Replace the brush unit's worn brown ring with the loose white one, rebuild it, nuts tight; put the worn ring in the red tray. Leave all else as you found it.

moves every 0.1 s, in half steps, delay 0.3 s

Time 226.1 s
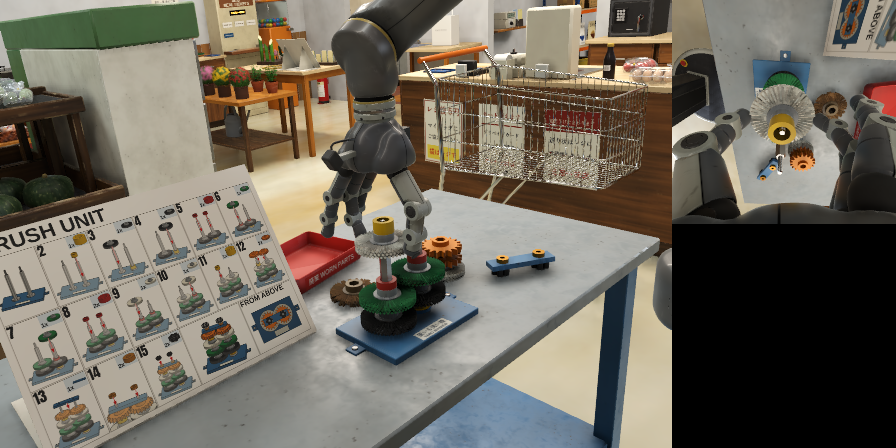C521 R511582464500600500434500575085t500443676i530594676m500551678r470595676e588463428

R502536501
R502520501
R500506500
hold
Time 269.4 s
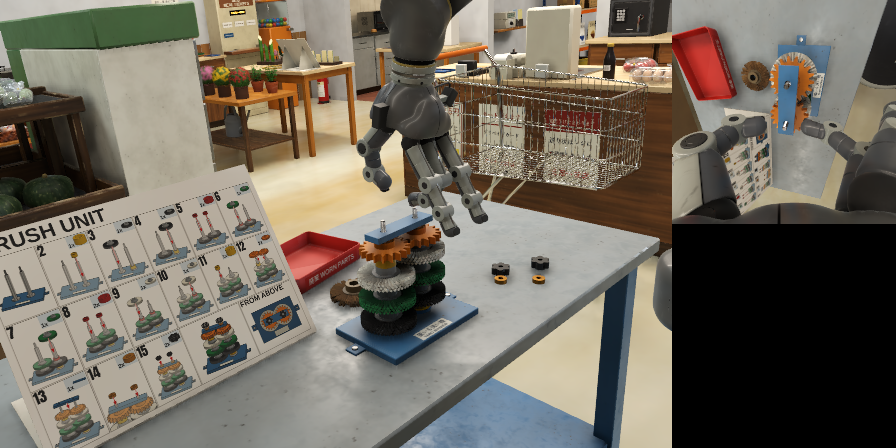C521 R519565468487598516562521424042t500466658i530625657m500531660r470625657e610453423

R597546527491576495500
R585564544491574498500
R576572552491572498500
R572574554492570501500
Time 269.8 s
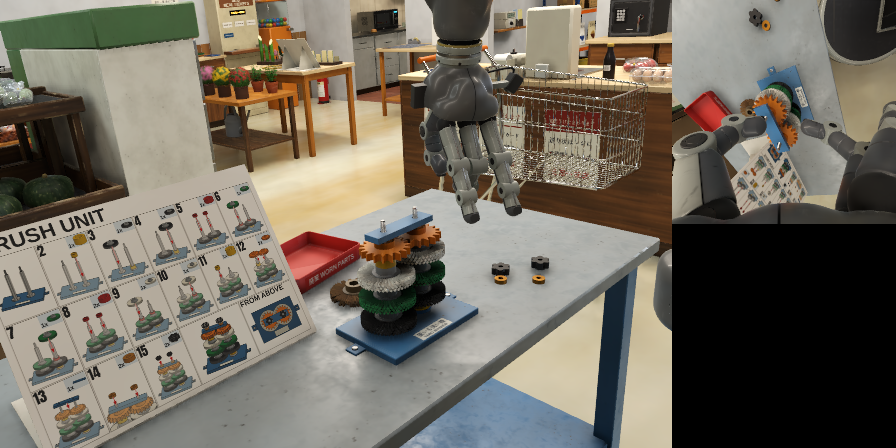C521 R538563467495599515527516405042t500466658i530625657m500531660r470625657e622451418

R571574555493568502500
R572574554495568503500
R572574554495568503500
R571576553496568505500e462518549
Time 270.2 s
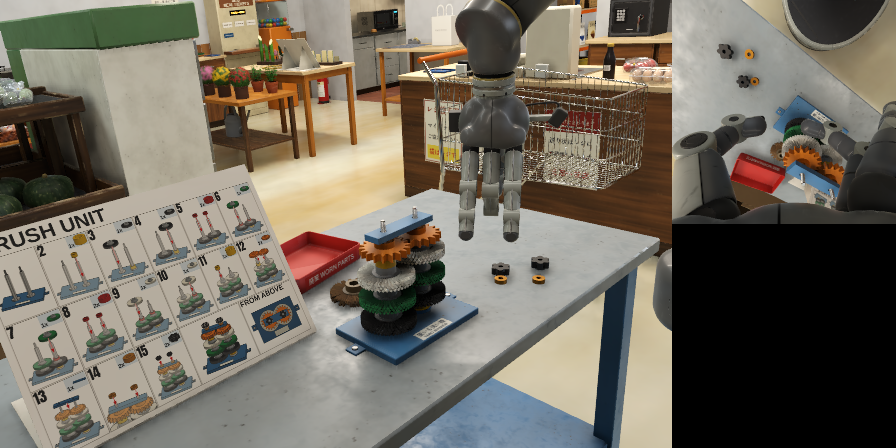C521 R558579478502600507464508407042t500466658i530625657m500531660r470625657e618452423

R565576550498562506500e461522554
R558576542499554504500
R538566526500534503500
R515552510500514503500
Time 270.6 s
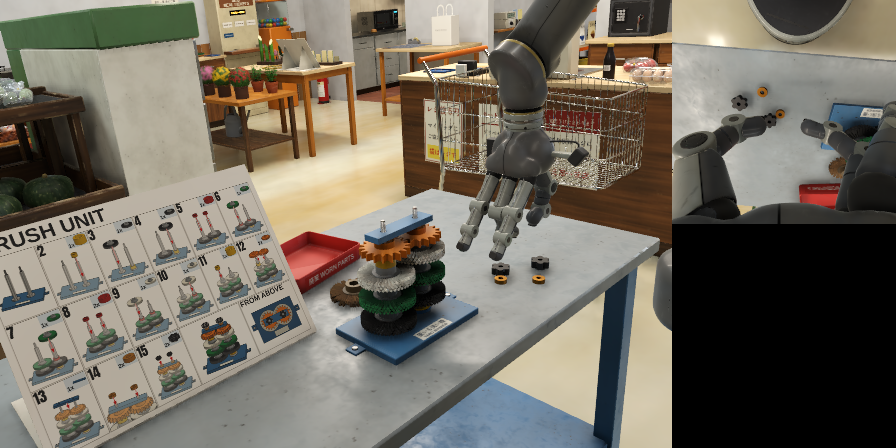C521 R573596490502600501422503438042t500466658i530625657m500531660r470625657e611455433

R502528501
hold
hold
hold
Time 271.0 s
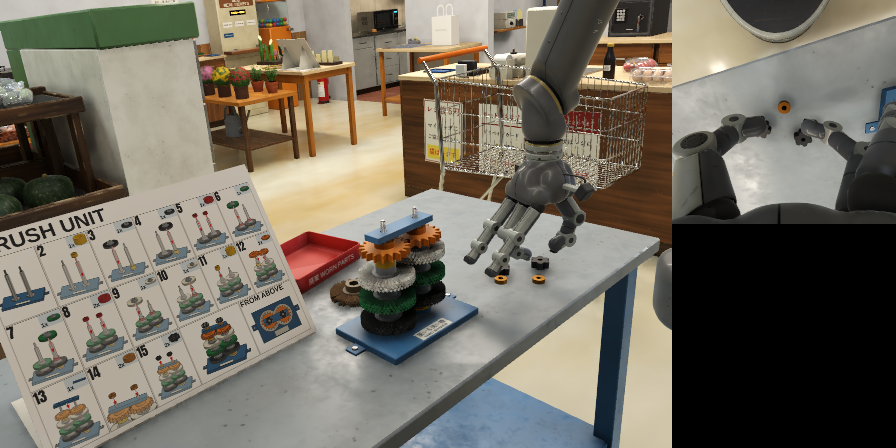C521 R582609496500600499408500461042t500466658i530625657m500531660r470625657e604460444

hold
hold
hold
hold
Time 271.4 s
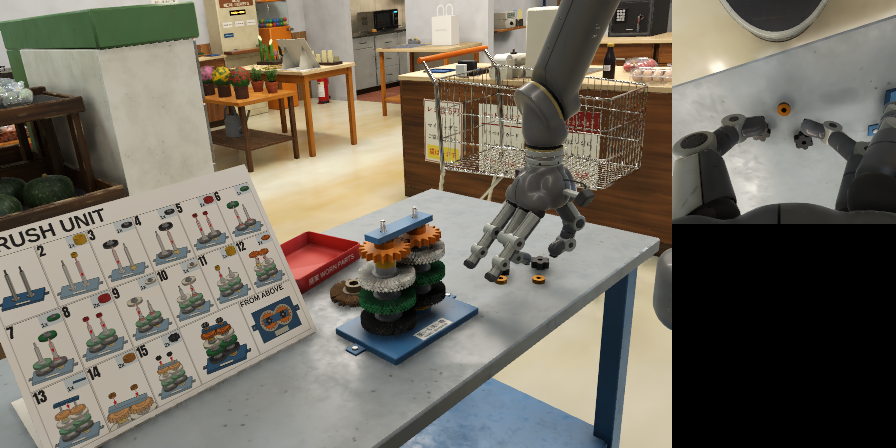C521 R582611496500600500408500461042t500466658i530625657m500531660r470625657e604461445

R499500502
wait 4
R500524500t500501500
R500548500t500503499i500498502m500497499r500498502
R500546500t500504500i500500499m500497500r500500499
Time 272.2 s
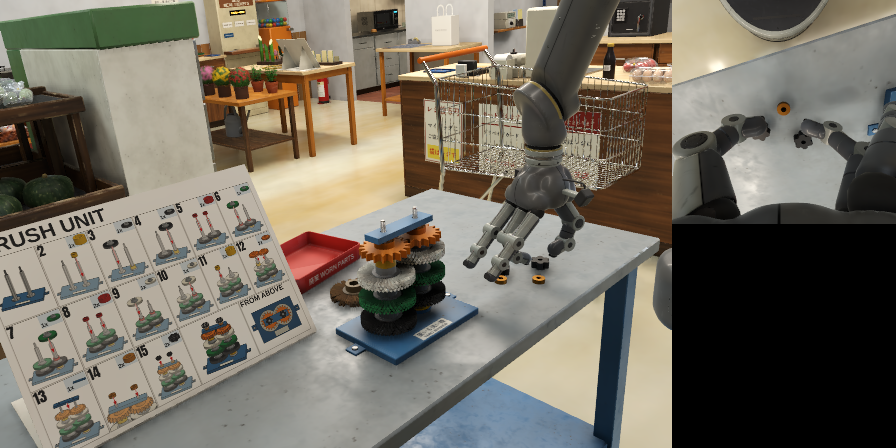C521 R582611496500600500408500461042t500466658i530625657m500531660r470625657e604461445

R500530500t500502500i500499500m500498500r500499500
R500520500t500503499i500497503m500496499r500498502
R500516500t500499500i500501499m500499500r500503497
R500510500t500502499i500499501m500497499r500503497
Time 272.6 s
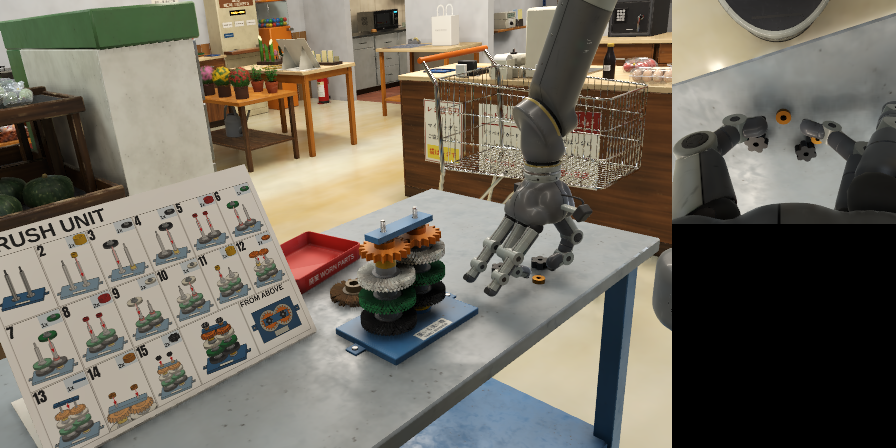C521 R581619496500600500408500461039t500468657i530623658m500530659r470624658e600464450

Rt500500501i500501499m500500501r500504496
Rt500502500i500502498m500497500r500502498
Rt500504499i500499501m500494498r500499501
Rt500501500i500505496m500500501r500505495
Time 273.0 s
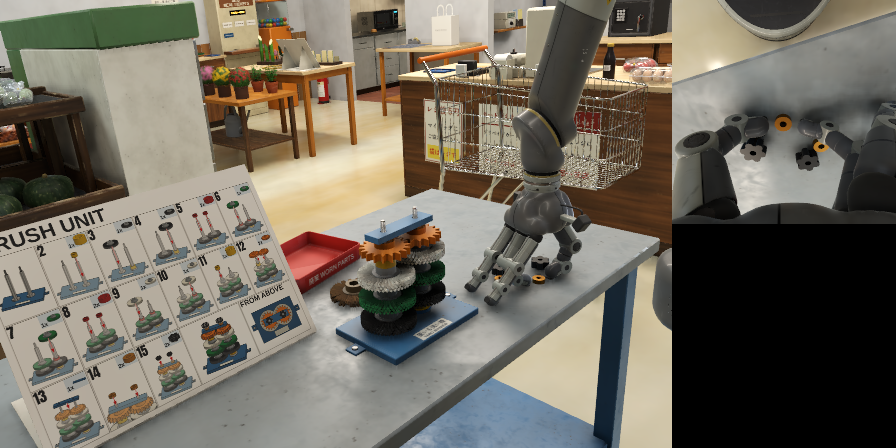C521 R581622496500600500408500461035t500469657i530623659m500527659r470621660e599466453

Rt500500501i500503497m500502501
Rt500504501i500505496m500497502r500505495
hold
Rt500505500
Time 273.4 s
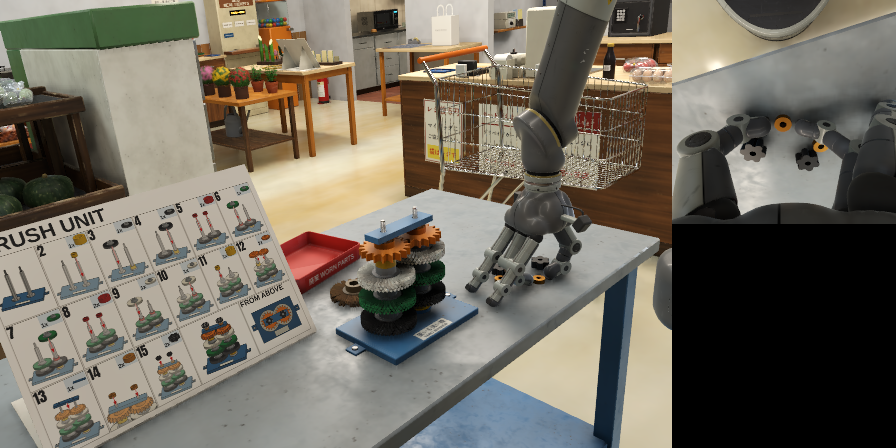C521 R581622496499600500408499461029t500472657i530621660m500524659r470620661e599466453

Rt500504500m500495500
Rt500504500m500495500
Rm500495500
Rt500503500m500495500
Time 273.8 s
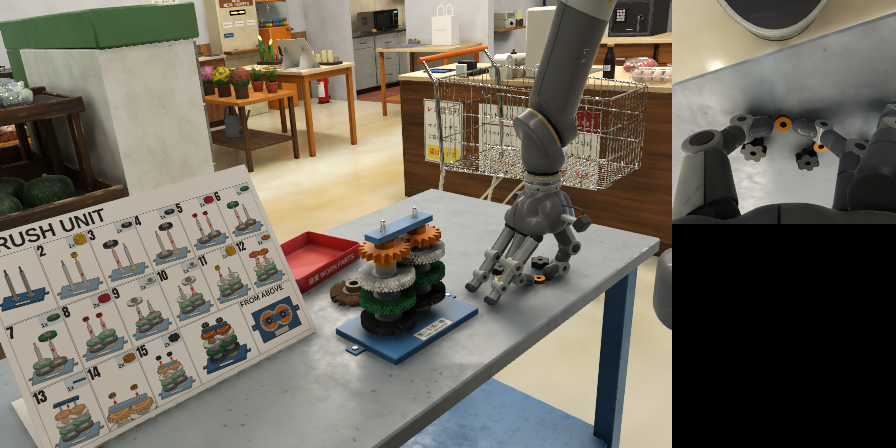C521 R582622496500600500408500461022t500475658i530624657m500521660r470620661e599466453

Rt500500499i500499501m500498498r500504497
Rt500501498i500494505m500496497r500500499
Ri500493506r500496503
Rt500503499i500493506m500495498r500492506
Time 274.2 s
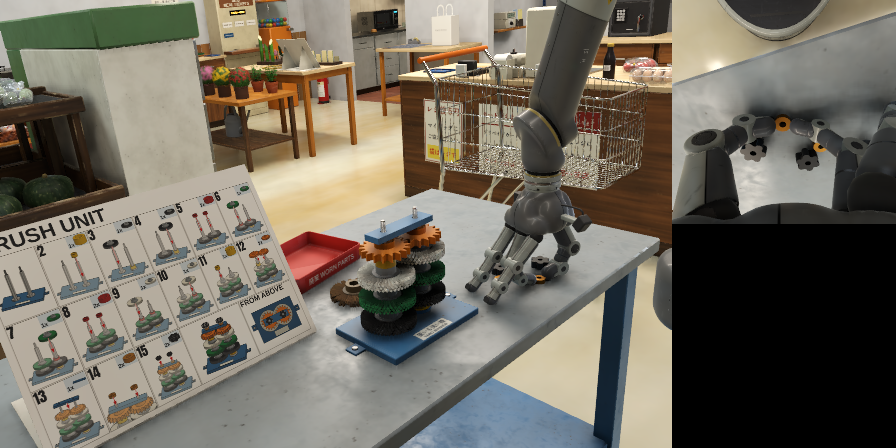C521 R581622496500600500408500461016t500478658i530625657m500517661r470620661e599466453

Ri500492506r500492506
Ri500492506r500492506
Ri500492506m500496499r500492506
Rt500503499i500492506r500492505
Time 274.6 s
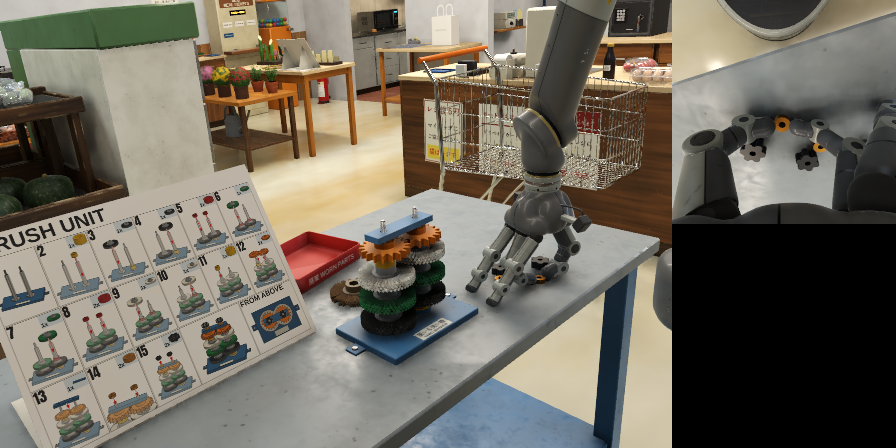C521 R581622496499600500408499461015t500478657i530619662m500516659r470618662e599466453

R502500501i500492505r500492505
R502492501i500493505r500492505
R503488500501500496500t500503499i500494504m500496499r500492505
R501484498i500493504r500492505
